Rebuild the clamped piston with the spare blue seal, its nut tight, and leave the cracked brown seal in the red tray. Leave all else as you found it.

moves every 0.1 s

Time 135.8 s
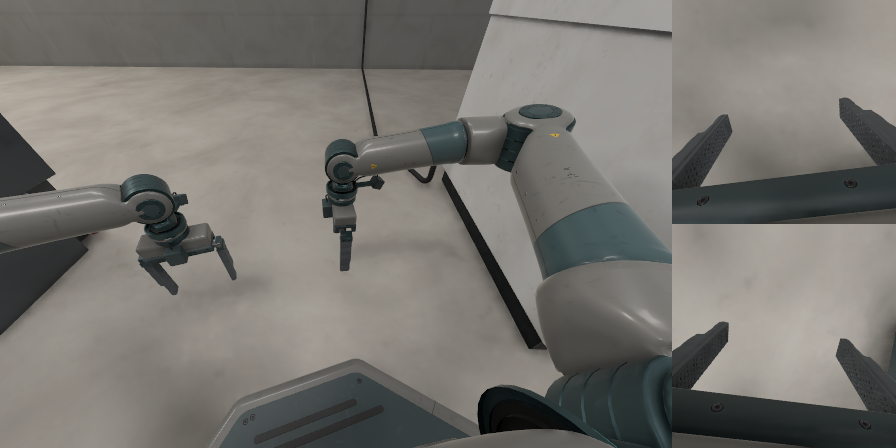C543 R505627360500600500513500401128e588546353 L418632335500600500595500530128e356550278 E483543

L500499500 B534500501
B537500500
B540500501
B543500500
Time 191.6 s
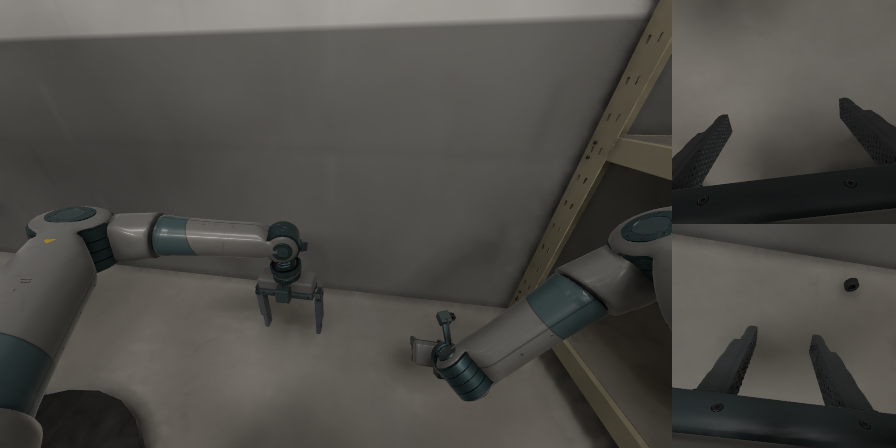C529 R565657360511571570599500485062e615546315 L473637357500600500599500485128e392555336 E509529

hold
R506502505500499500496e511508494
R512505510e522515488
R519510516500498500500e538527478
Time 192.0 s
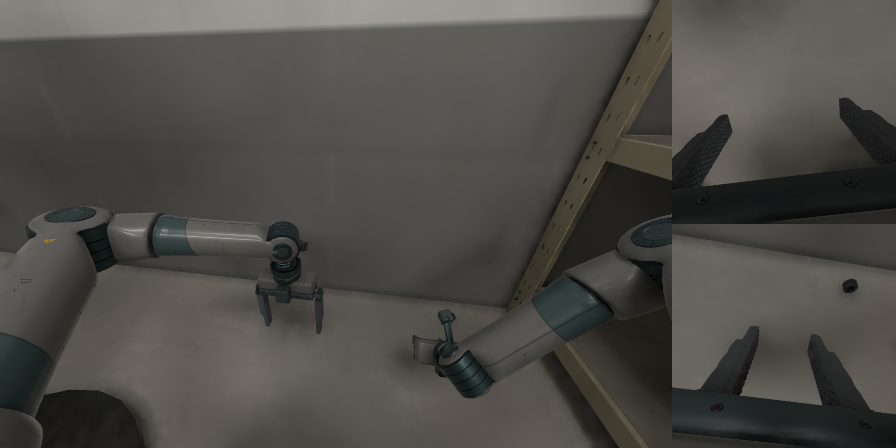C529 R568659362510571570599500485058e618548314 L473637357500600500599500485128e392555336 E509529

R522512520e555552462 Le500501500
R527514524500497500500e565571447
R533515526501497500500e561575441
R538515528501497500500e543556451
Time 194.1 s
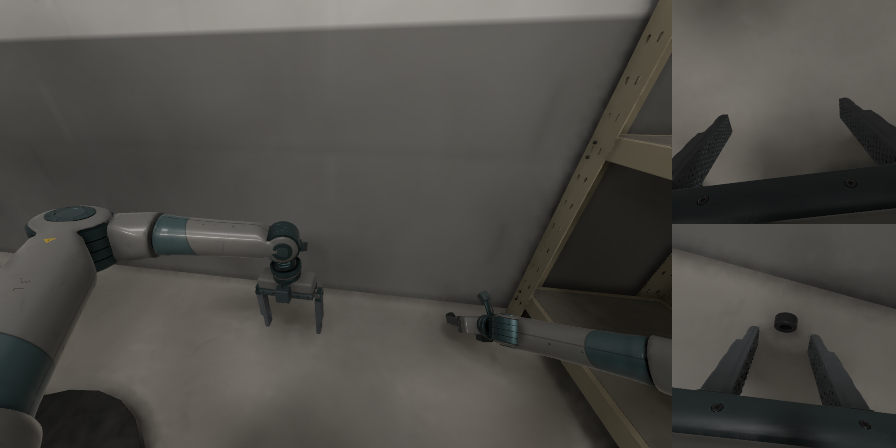C529 R612681399500571571600501500058e643584289 L473637357500600500599500485128e392555336 E509529

hold
hold
hold
R499499499
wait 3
R501503504
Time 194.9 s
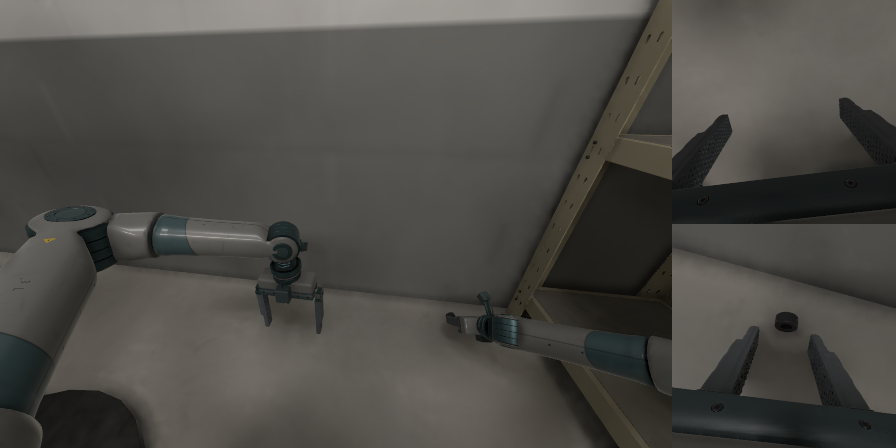C529 R611681398500571571600501500058e643584289 L473637357500600500599500485128e392555336 E509529

R501508509
R501515516
R500518520
R501517519
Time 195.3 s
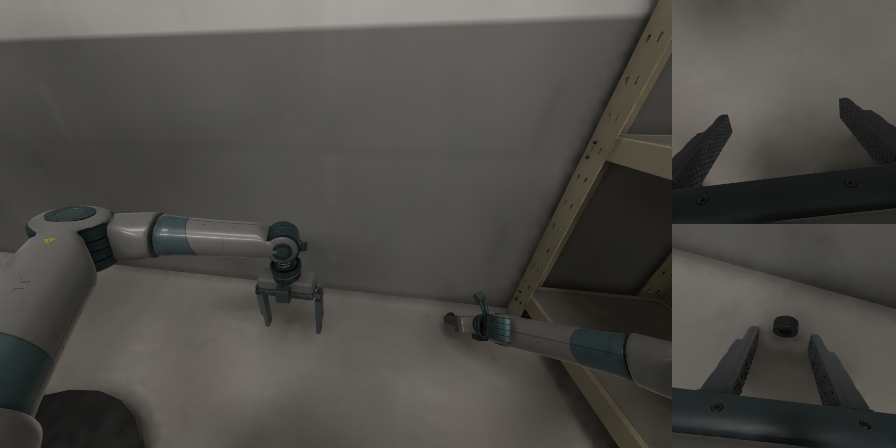C529 R612686404499571570600501500058e639587292 L473637357500600500599500485128e392555336 E509529

R501514516
R501511512
R500508509
R500505507
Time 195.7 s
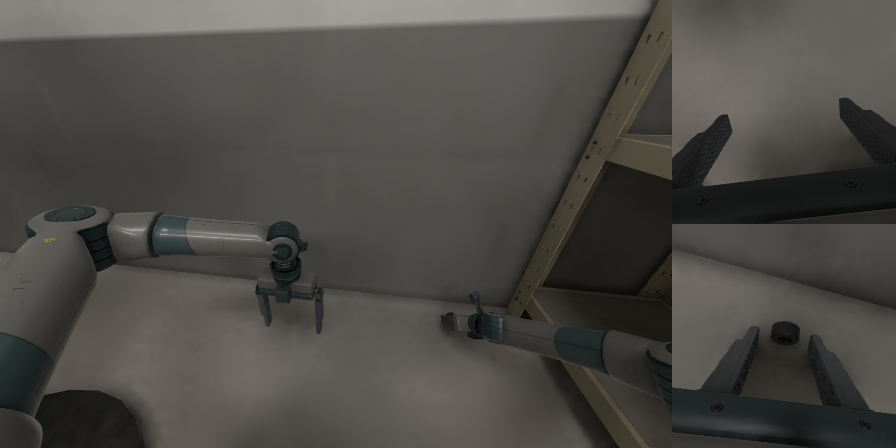C529 R612691408500571570600501500058e634590296 L473637357500600500599500485128e392555336 E509529

R500503505
hold
R500500501
hold
hold
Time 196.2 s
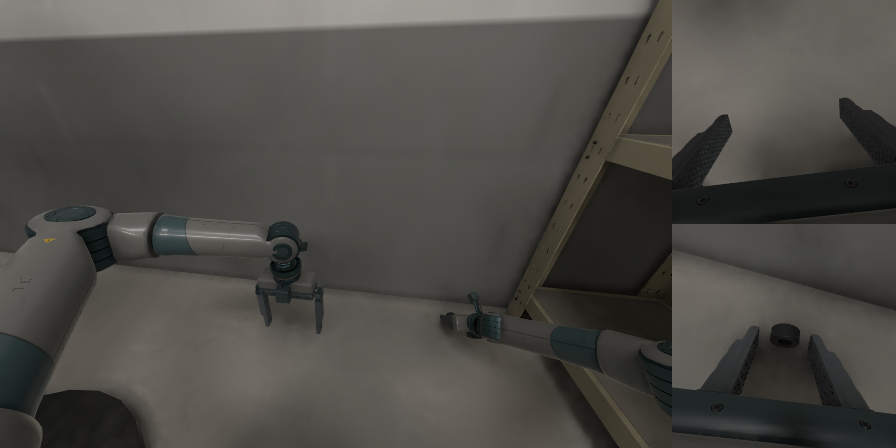C529 R612691409500571571600501500058e632591297 L473637357500600500599500485128e392555336 E509529

R500498500500500500462
R500498501
hold
hold
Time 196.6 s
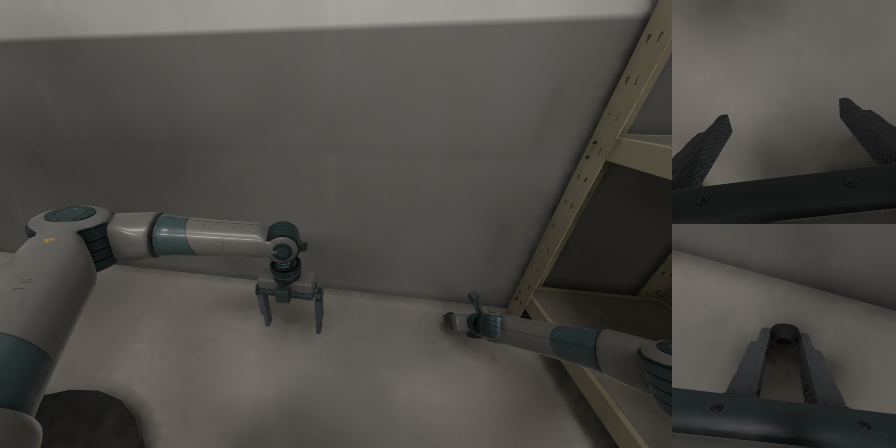C529 R612691409500571570600501500032e632591297 L473637357500600500599500485128e392555336 E509529

hold
hold
R500496500
R498492500
R489485502
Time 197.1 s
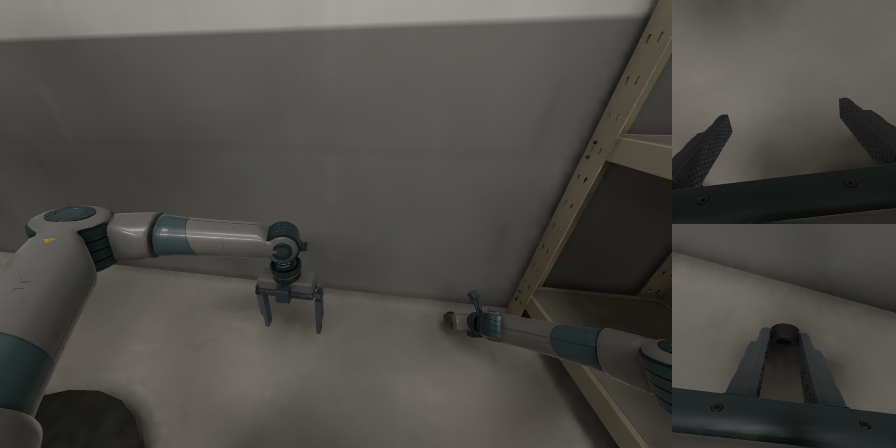C529 R612690409500571571600501500032e632591297 L473637357500600500599500485128e392555336 E509529

R478479503500501500500
R464471504500502500500
R454466502500503500500
R448463501
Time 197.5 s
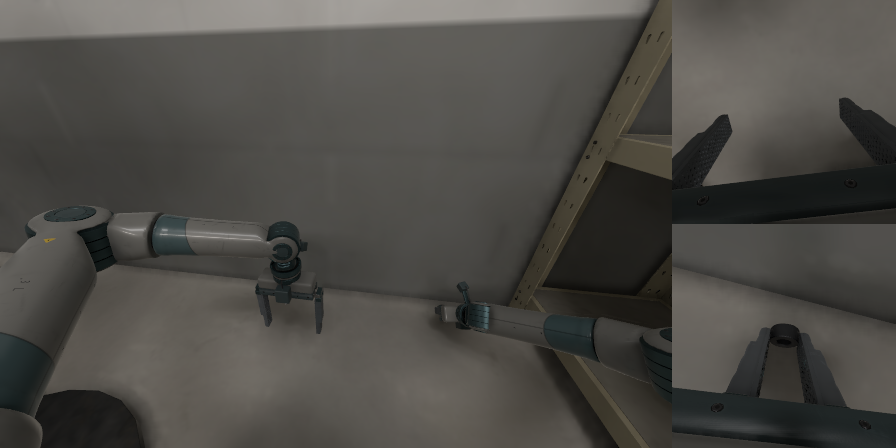C529 R600681410501571570600501497032e632587299 L473637357500600500599500485128e392555336 E509529

R447464499500503500500e489485515
R448465499
R449465498500503500500
R450467496
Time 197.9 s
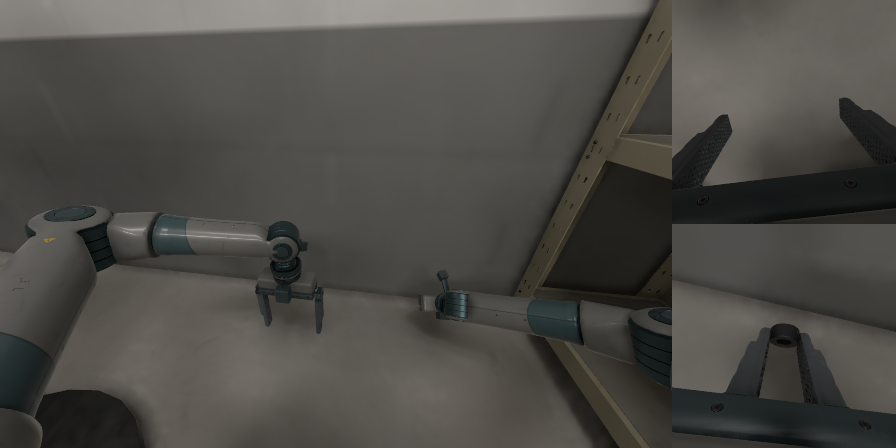C529 R583670410504571570600501494032e628581304 L473637357500600500599500485128e392554336 E509529

R452469494500503500500
R453471492501503500500
R455473490501503500500
R456475489500503500500
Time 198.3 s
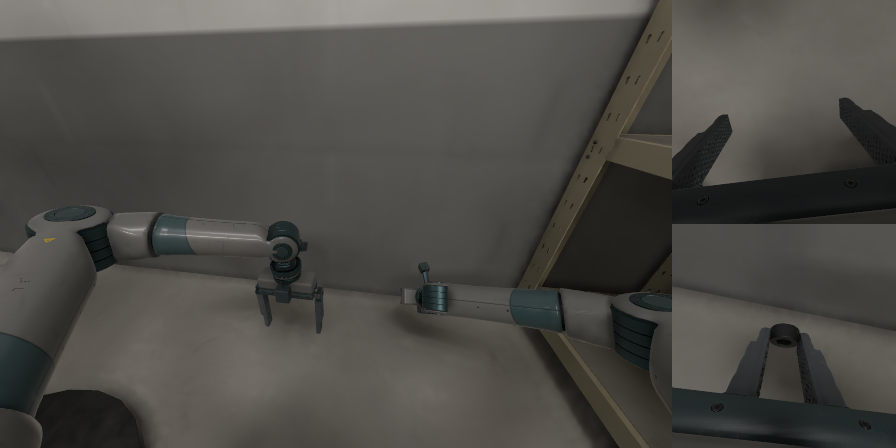C529 R567660407506571571600501491032e623578309 L473637357500600500599500485128e392554336 E509529

R459476488
R459478486500503500500
R461480484
R462481483500503500500
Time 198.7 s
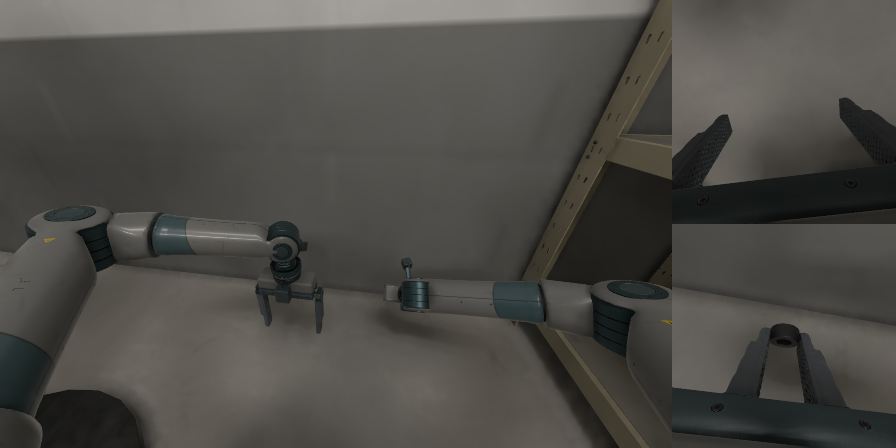C529 R554653402508571570599500488032e617576313 L473637357500600500599500485128e392554336 E509529

R465483482500503500500
R471487482
R479492484500502500500
R489496490
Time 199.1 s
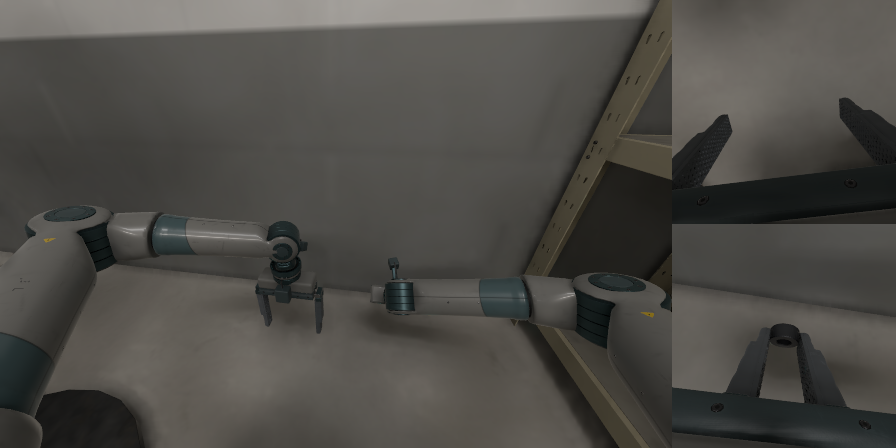C529 R545650397510571570599500485032e612575317 L473637357500600500599500485128e392554336 E509529

hold
hold
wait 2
B498500500
B495500500
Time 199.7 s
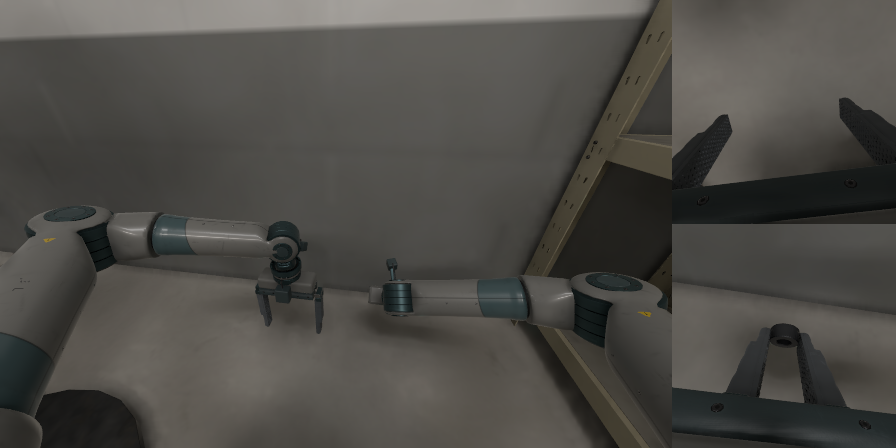C529 R544650396510571570599500485032e611576317 L473637357500600500599500485128e392554336 E509529

B490500500
B485500500
R500498499 B481500500
B477500500
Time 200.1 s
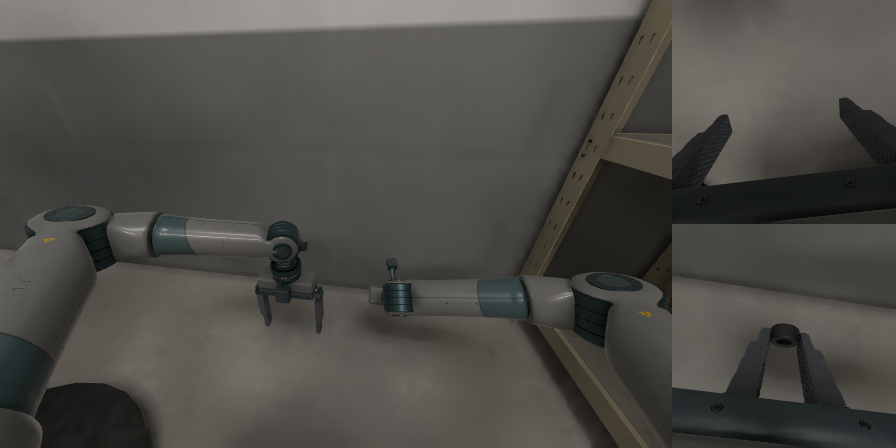C529 R544650396510571570599500485032e611576317 L473637357500600500599500485128e392554336 E509529

B473500500
B469500500
B465501501
B461501501
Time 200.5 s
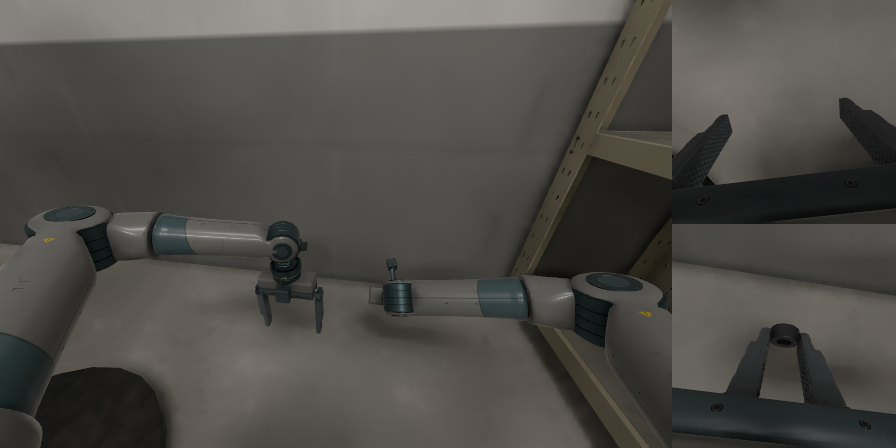C529 R544650396510571570599500485032e611575317 L473637357500600500599500485128e392554336 E509529

B458500500
B454500500
B450500500
B447501501
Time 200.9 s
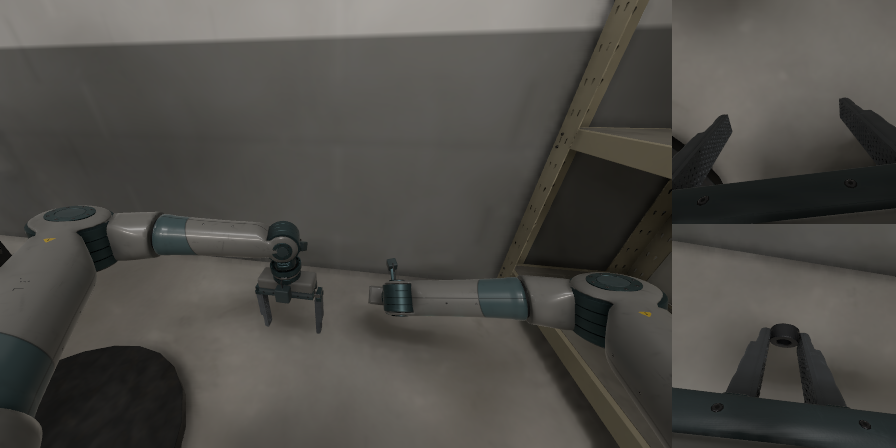C529 R544650396510571570599500485032e611575317 L473637357500600500599500485128e392554336 E509529

B444500500
B441500500
B438500500
B435501501
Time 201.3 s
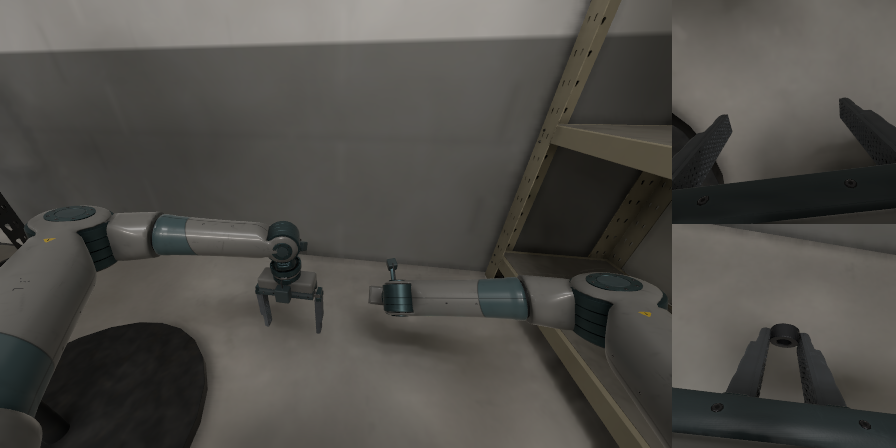C529 R544650396510571570599500485032e611576317 L473637357500600500599500485128e392554336 E509529

B433501501
B430501501
B428500500
B426500500
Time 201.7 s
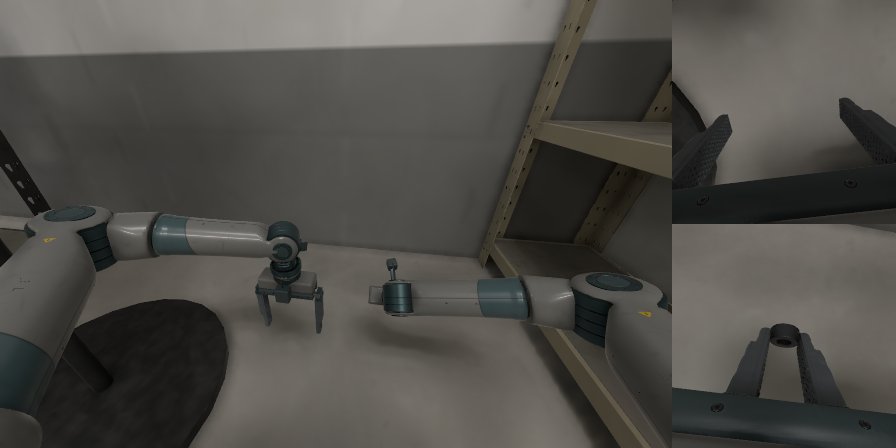C529 R544650396510571570599500485032e611576317 L473637357500600500599500485128e392554336 E509529

B425500500
B424501501
B422501501
B421501501
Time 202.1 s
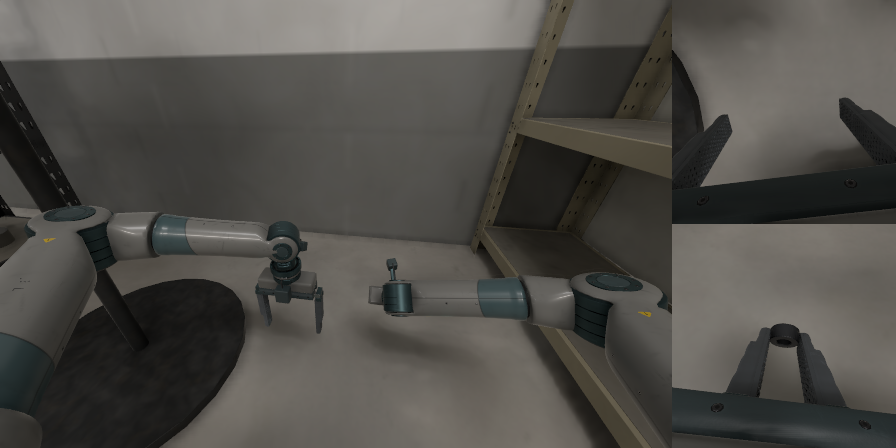C529 R544650396510571570599500485032e611576317 L473637357500600500599500485128e392554336 E509529

B420500500
B420500500
B419500501
B419501501
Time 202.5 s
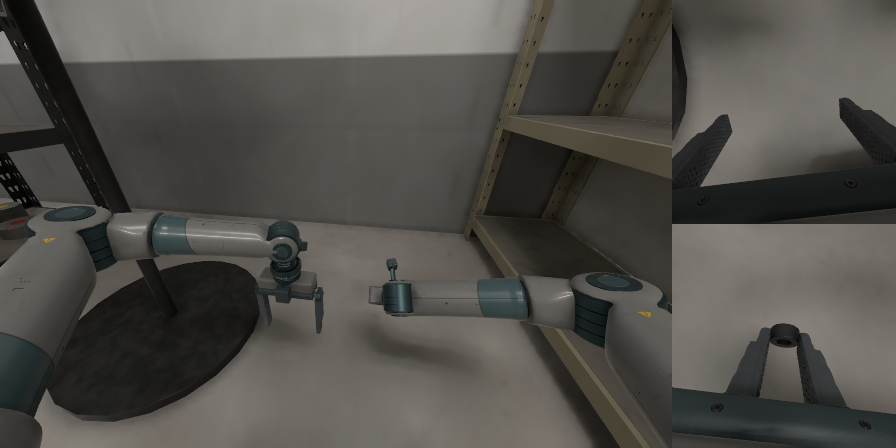C529 R544650396510571570599500485032e611576317 L473637357500600500599500485128e392554336 E509529

B419501501
B420501500
B421500501
B422500500
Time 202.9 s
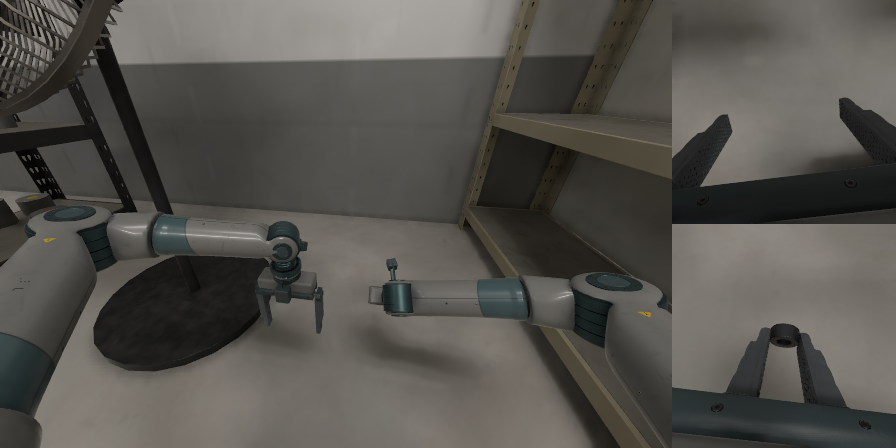C529 R544650396510571570599500485032e611576317 L473637357500600500599500485128e392554336 E509529

B422500501
B423501500
B425501501
B427501500
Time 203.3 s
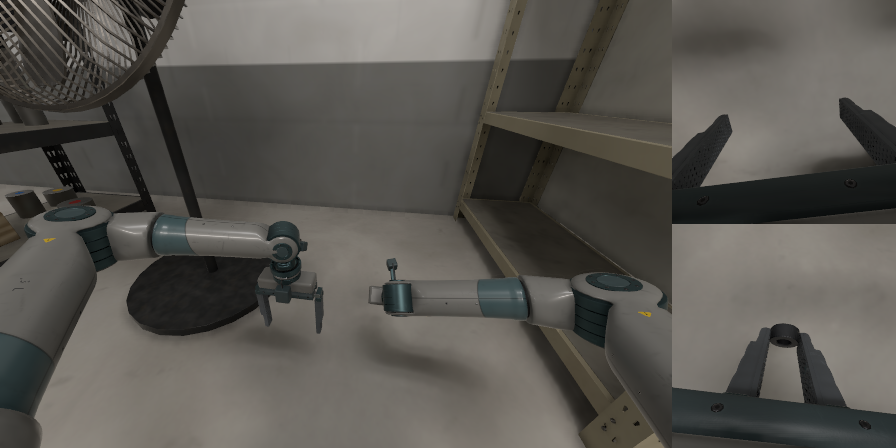C529 R544650396510571570599500485032e611576317 L473637357500600500599500485128e392554336 E509529

B429500501
B431500500
B433500501
B435501500
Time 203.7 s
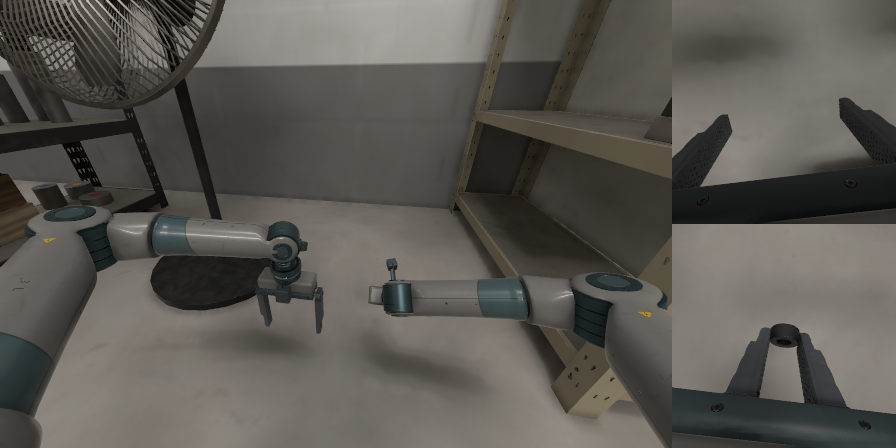C529 R544650396510571570599500485032e611576317 L473637357500600500599500485128e392554336 E509529

B438501501
B441500500
B445500501
B448500500
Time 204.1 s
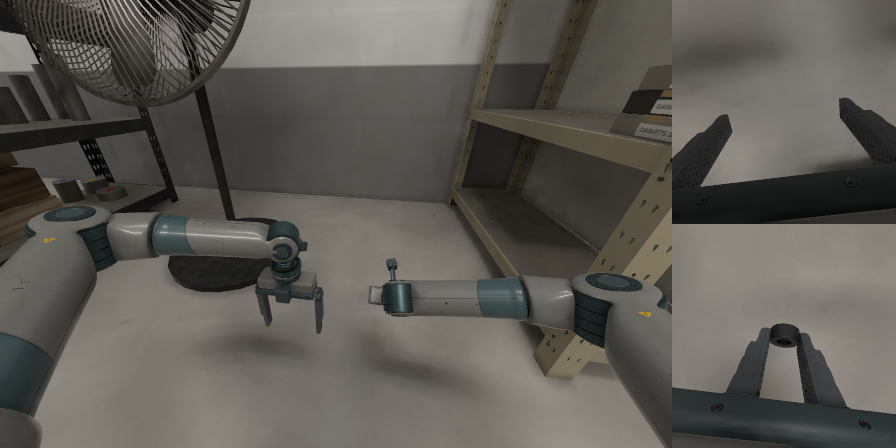C529 R544650396510571570599500485032e611576317 L473637357500600500599500485128e392555336 E509529

B451501500
B454500500
B458500501
B462500501
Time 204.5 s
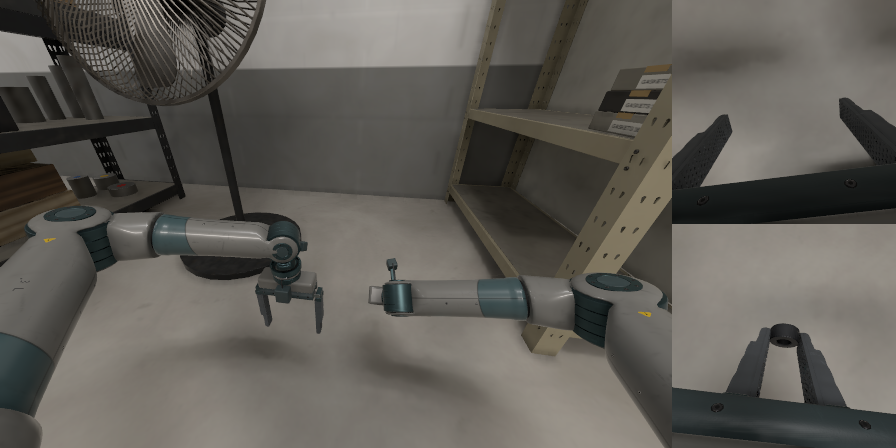C529 R544650396510571570599500485032e611576317 L473637357500600500599500485128e392554336 E509529

B466501500
B470500500
B474500500
B477500500
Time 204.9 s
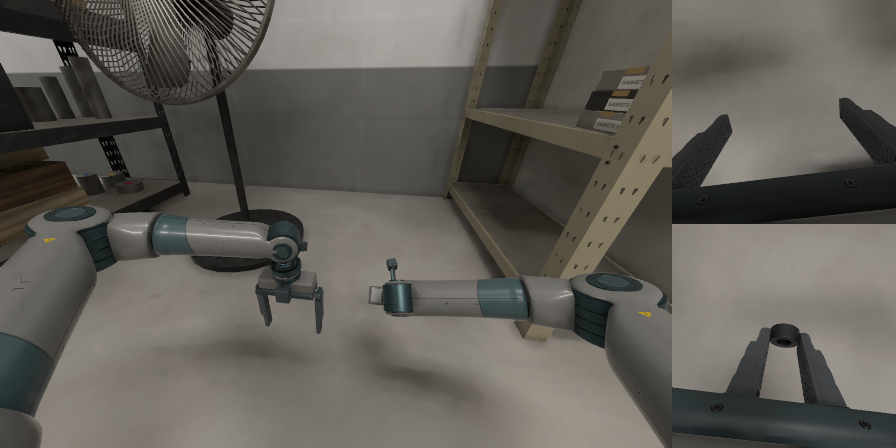C529 R544650396510571570599500485032e611576317 L473637357500600500599500485128e392555336 E509529

B482501500
B486500500
R500499500 B491500500
B495500500
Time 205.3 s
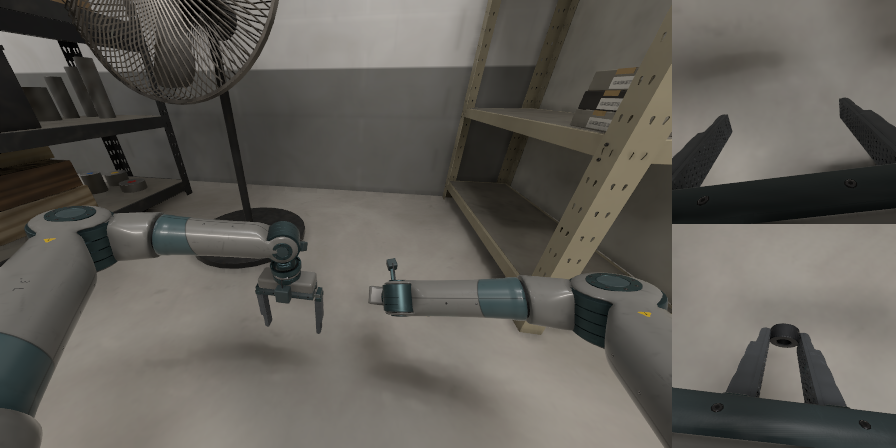C529 R544650396510571570599500485032e611576317 L473637357500600500599500485128e392555336 E509529

B497500500
B496500500
B492500500
B488500500
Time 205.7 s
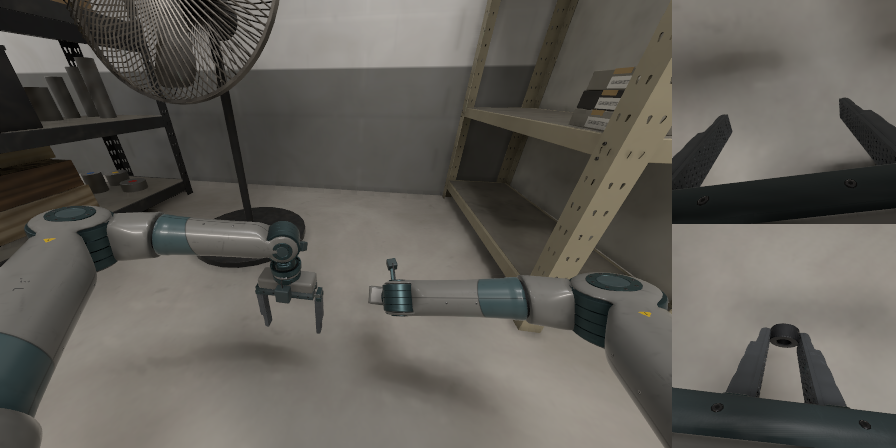C529 R544650396510571570599500485032e611575317 L473637357500600500599500485128e392554335 E509529

B483500500
B478500501
B474500501
B470499500
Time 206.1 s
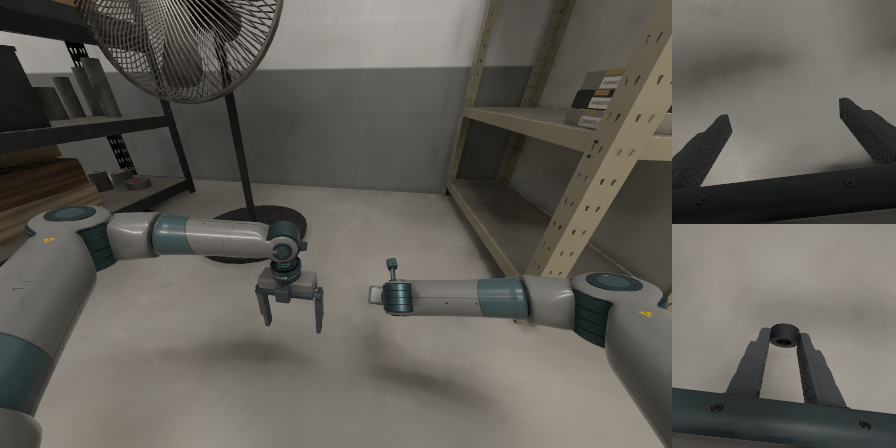C529 R544650396510571570599500485032e611575317 L473637357500600500599500485128e392554336 E509529

B466499500
B461500501
B457500501
B454500500
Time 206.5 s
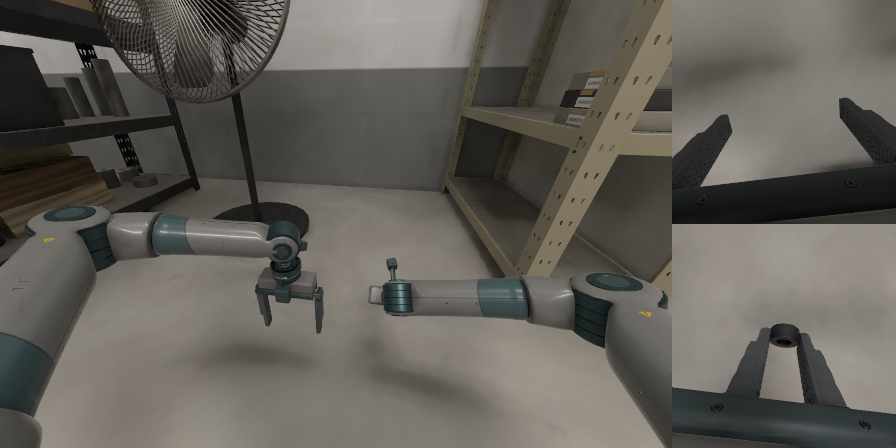C529 R544650396510571570599500485032e611575317 L473637357500600500599500485128e392554336 E509529

B451499500
B447499501
B443499501
B440500501
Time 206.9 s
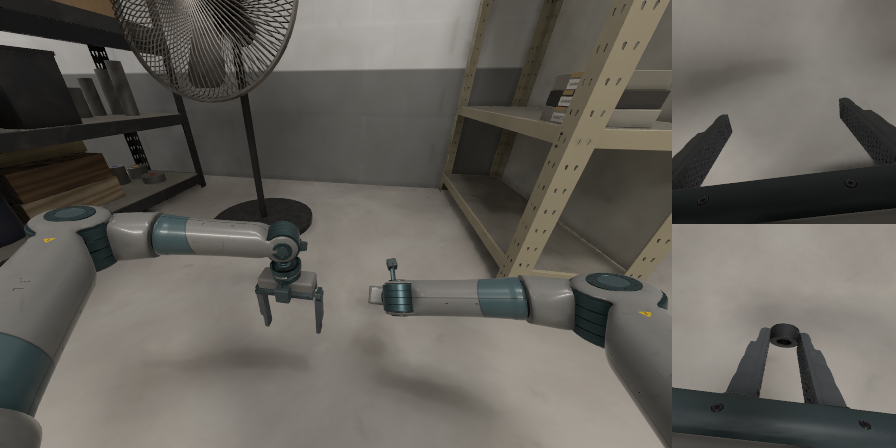C529 R544650396510571570599500485032e611575317 L473637357500600500599500485128e392554336 E509529

B438500501
B435500501
B432499501
B429499501
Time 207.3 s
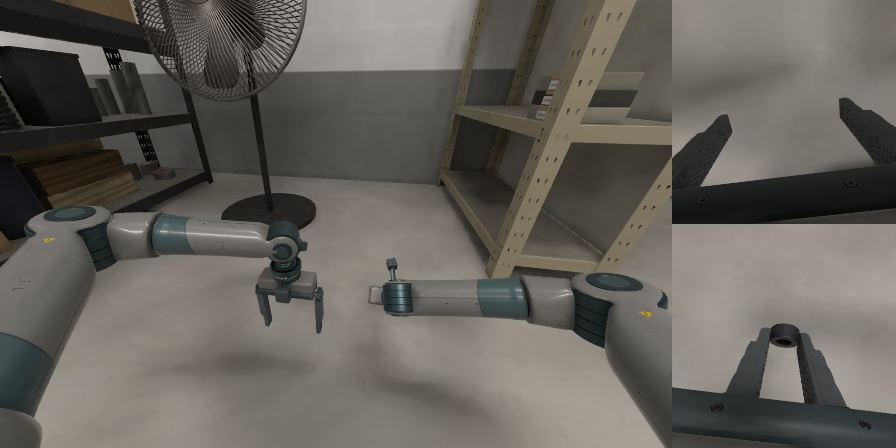C529 R544650396510571570599500485032e611575317 L473637357500600500599500485128e392554336 E509529

B428499501
B426500501
B424499501
B422499501
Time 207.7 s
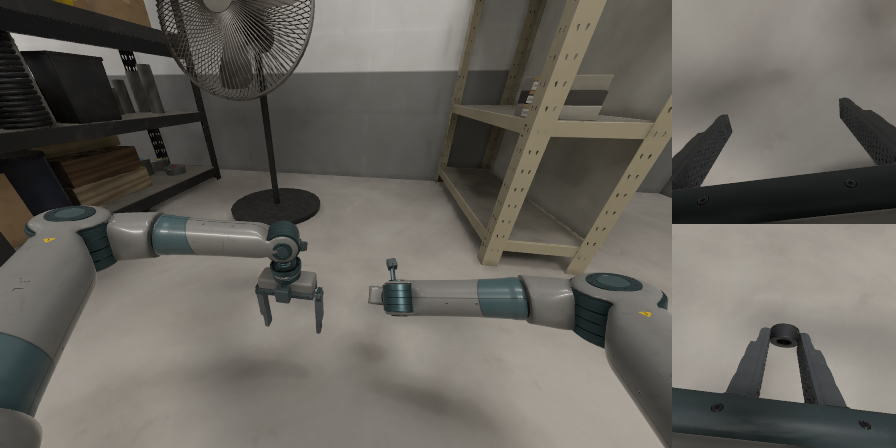C529 R544650396510571570599500485032e611575317 L473637357500600500599500485128e392554336 E509529

B422499501
B421500501
B420500501
B419499501
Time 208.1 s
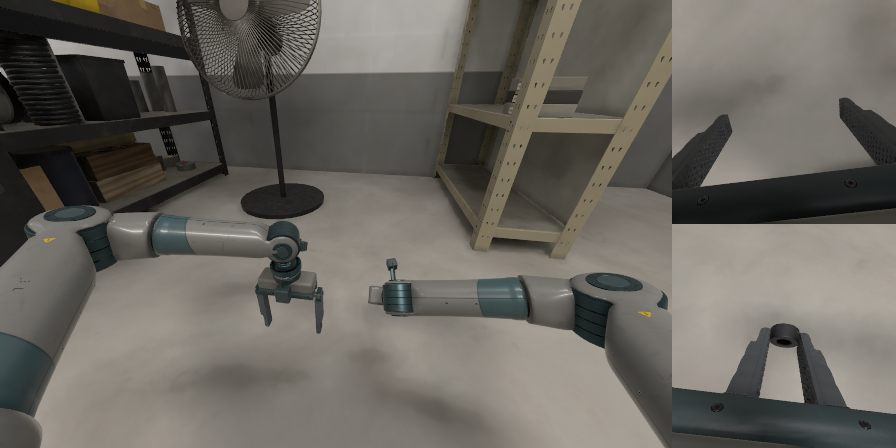C529 R544650396510571570599500485032e611576317 L473637357500600500599500485128e392554336 E509529

B419499501
B420499501
B420499501
B421499501
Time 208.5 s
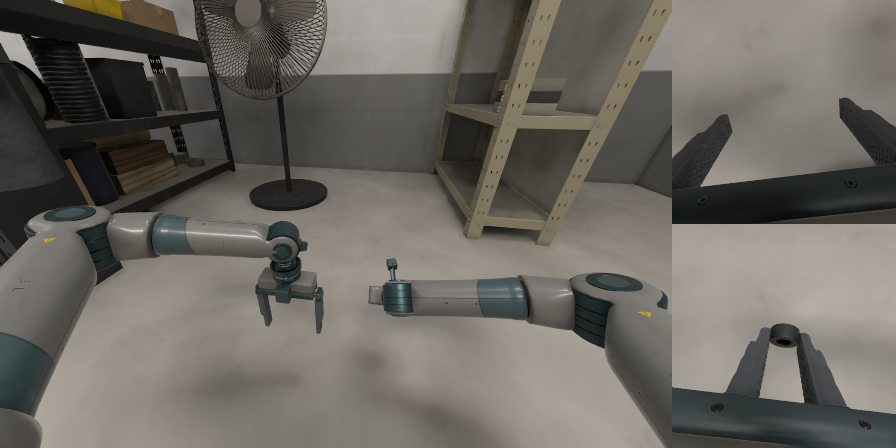C529 R544650396510571570599500485032e611576317 L473637357500600500599500485128e392554336 E509529

B421499501
B422500501
B424500501
B426499501
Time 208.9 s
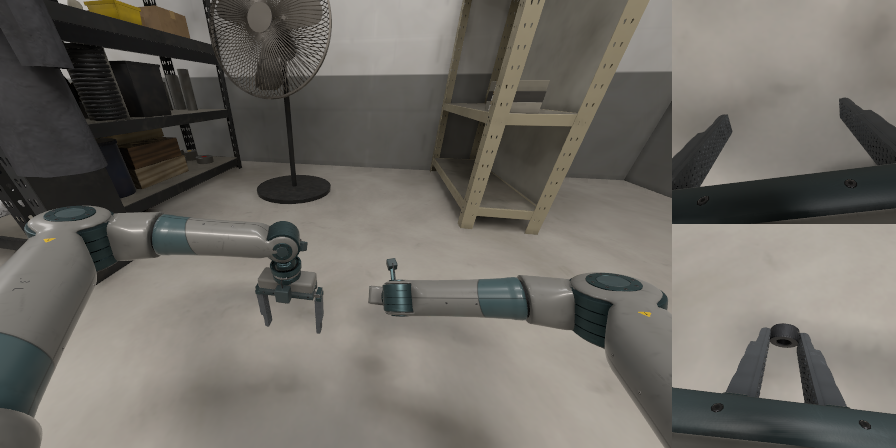C529 R544650396510571570599500485032e611576317 L473637357500600500599500485128e392554336 E509529

B427499501
B429499501
B431500501
B434499501
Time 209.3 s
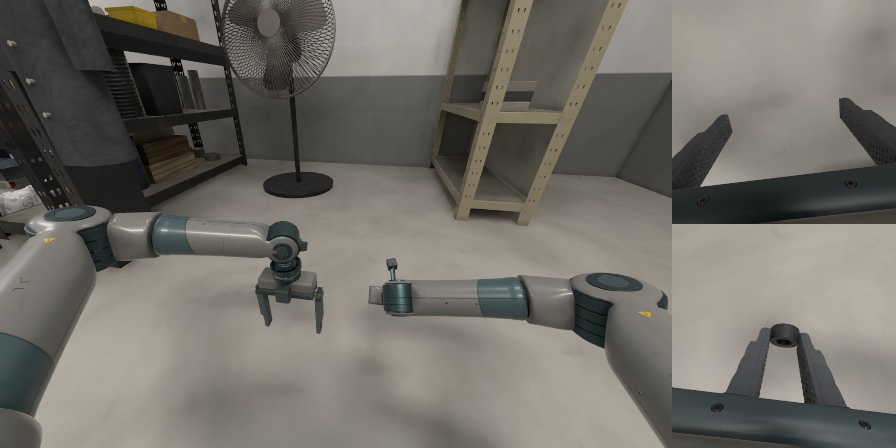C529 R544650396510571570599500485032e611576317 L473637357500600500599500485128e392554336 E509529

B437499501
B440499501
B443500501
B446500501
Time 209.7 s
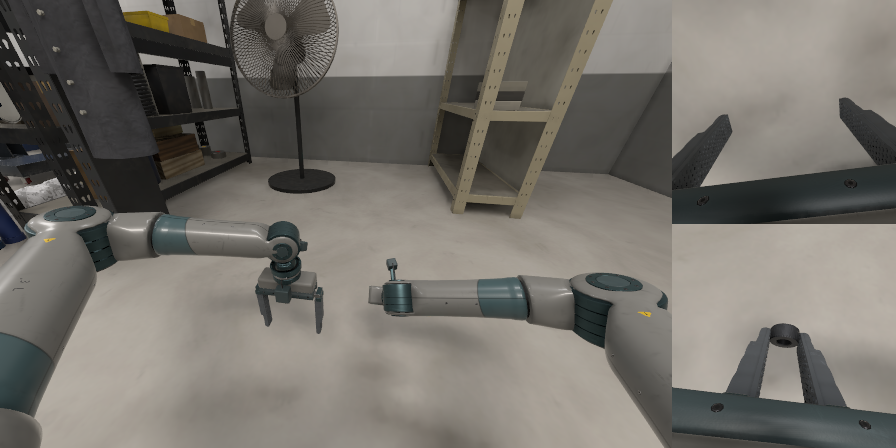C529 R544650396510571570599500485032e611576317 L473637357500600500599500485128e392555336 E509529

B449500501
B453500500
B457500500
B461499500
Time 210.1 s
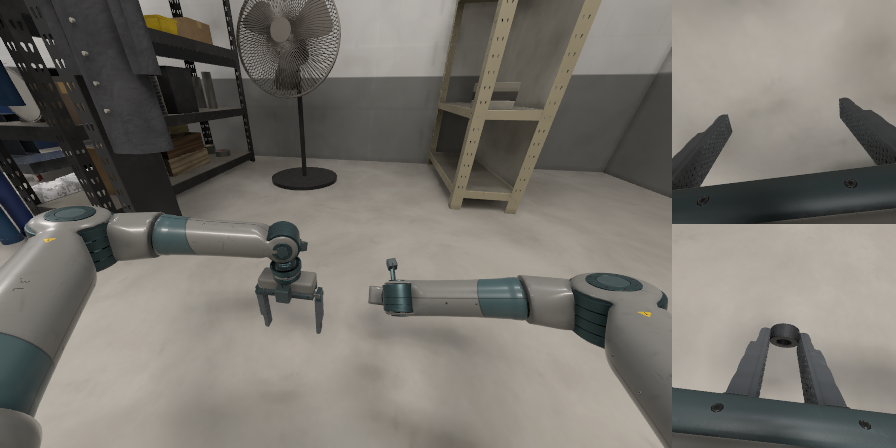C529 R544650396510571570599500485032e611576317 L473637357500600500599500485128e392554336 E509529

B464499501
B469500501
B473500501
B478500500
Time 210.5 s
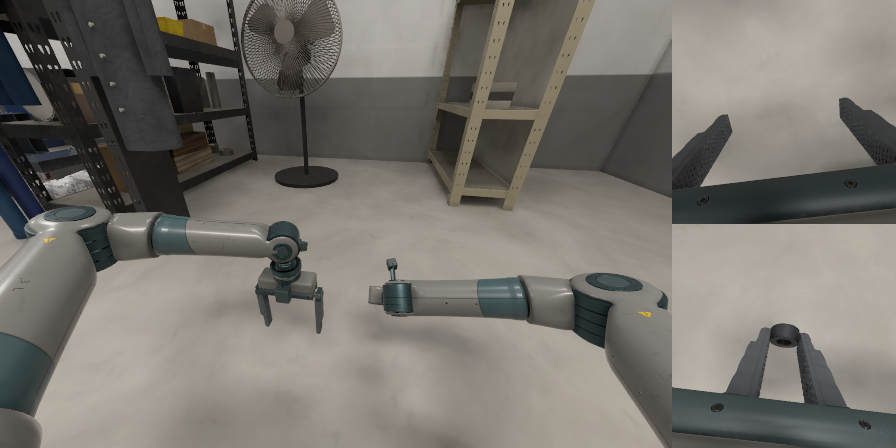C529 R544650396510571570599500485032e611576317 L473637357500600500599500485128e392554336 E509529

B481500500
B486500500
B491500500
B496500500
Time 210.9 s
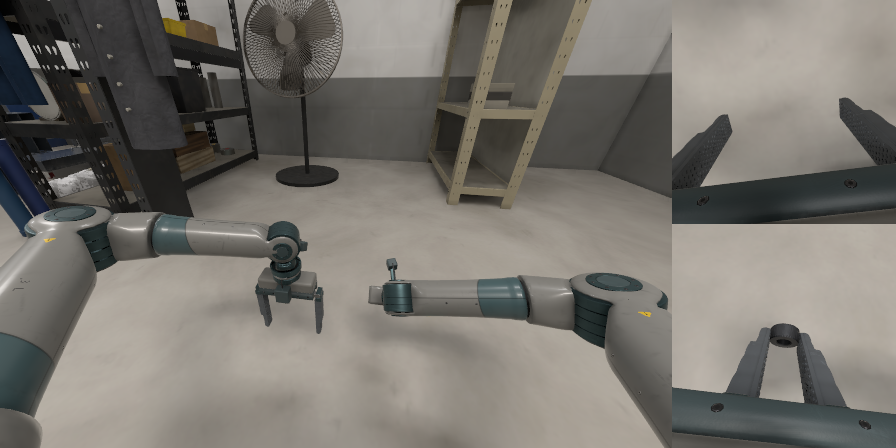C529 R544650396510571570599500485032e611576317 L473637357500600500599500485128e392555336 E509529

B499501501
B500504503
B500508506
B500513510
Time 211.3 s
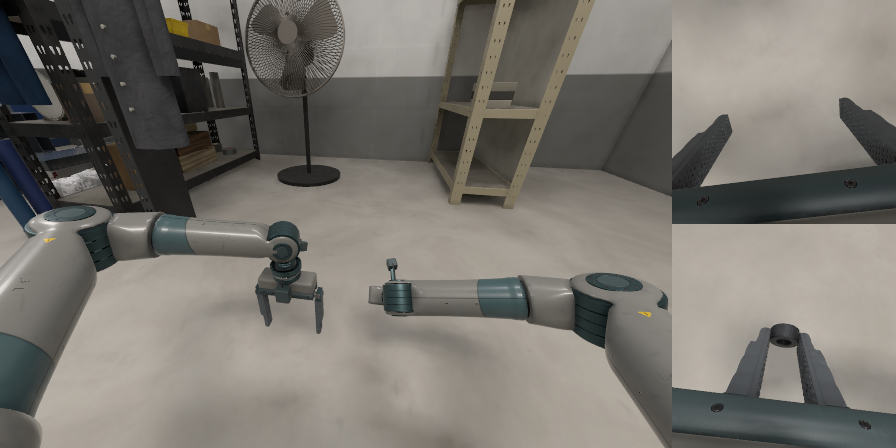C529 R544650396510571570599501485032e611576317 L473637357500600500599500485128e392554336 E509529

B501518514
B501523517
B502527520
B501531523
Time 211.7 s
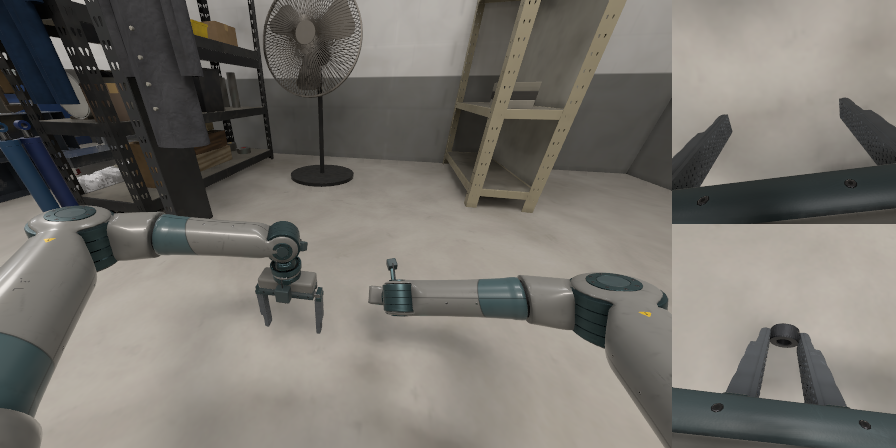C529 R544650396510571570599500485032e611576317 L473637357500600500599500485128e392554336 E509529

B502535526
B501540529
B502544532
B501547535
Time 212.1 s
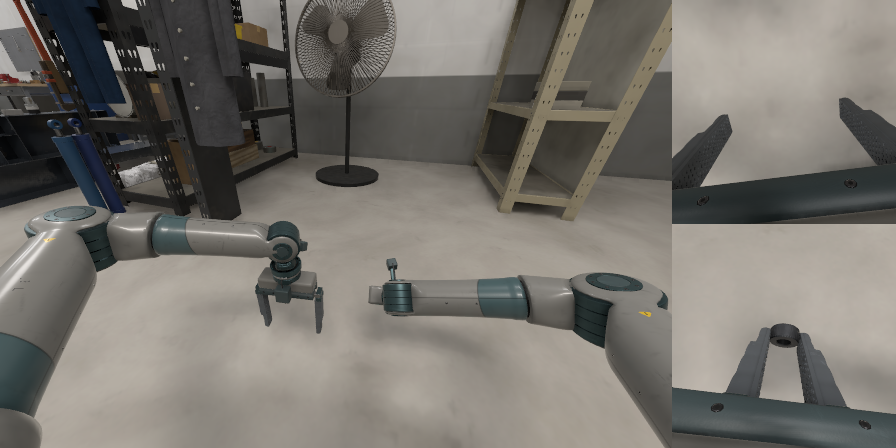C529 R544650396510571570599500485032e611576317 L473637357500600500599500485128e392554336 E509529

B501550538
B501554541
B502558543
B502561545
